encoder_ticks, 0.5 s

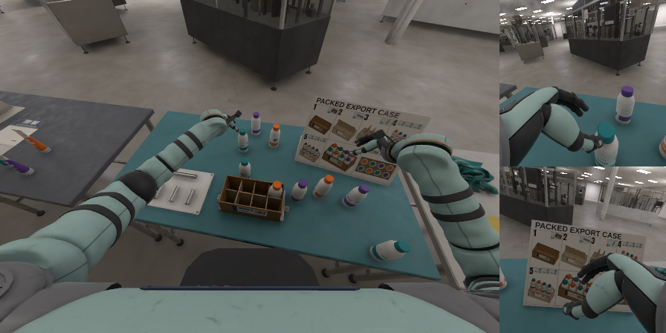R joints 4 50 4 125 60 -89 106, 448 -352 242, 38 43 -82, 75 -66 0, 45, tips 13 11 105, 20 68 105, 6 68 105. L joints 50 20 -39 70 33 -64 108, 648 64 163, 30 -53 -79, -87 -49 0, 44, tips 13 -11 105, 20 -67 105, 6 -68 105. Torso joints 406. Base. Head 0 53. Camera 71 -1 650, 59 0 -81, 0 -100 0
2097,2622,2095,3474,2735,1034,3251,45,13,11,105,20,68,105,6,68,105,2612,2271,1609,2839,2423,1325,3272,44,13,-11,105,20,-67,105,6,-68,105,406,0,0,2048,2049,2652

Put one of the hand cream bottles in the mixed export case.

2097,2622,2095,3476,2735,1032,3252,44,13,11,105,20,67,105,5,67,105,2635,2203,1584,2699,2352,1429,3268,33,13,-17,105,20,-60,106,6,-62,105,406,0,0,2048,2049,2651
